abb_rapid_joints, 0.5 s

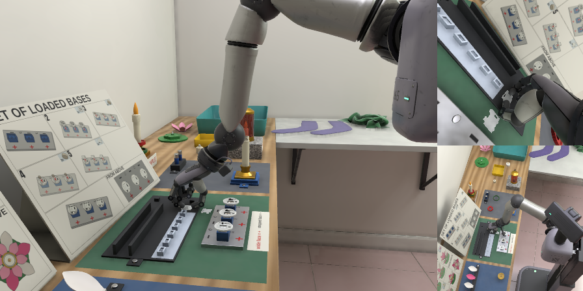R joints 113 11 -4 104 -18 29 3, 498 -210 3, 0 0 -100, 100 6 0, 7, tips 15 26 90, 15 54 91, 6 37 54, -9 36 48. Torso joints 812. Base. Camera 304 532 353, 16 -96 -25, -99 -16 -1
MoveAbsJ [113.0,11.5,-4.1,104.4,-18.3,29.0,3.0], vmax, fine, tool0;
g_MoveTo 6.6;
Set_thumb [14.7,26.2,90.1];
Set_index [14.7,53.5,91.4];
Set_middle [5.6,37.3,54.2];
Set_ring [-8.5,35.8,48.4];
Set_torso [811.9];
Set_base [0.0,0.0,0.0];

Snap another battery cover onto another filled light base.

MoveAbsJ [112.3,11.6,-3.0,99.9,-18.9,25.2,3.8], vmax, fine, tool0;
g_MoveTo 0.0;
Set_thumb [15.3,29.2,88.9];
Set_index [15.7,49.5,90.4];
Set_middle [5.6,37.3,54.1];
Set_ring [-8.5,35.0,49.0];
Set_base [0.1,0.0,0.0];
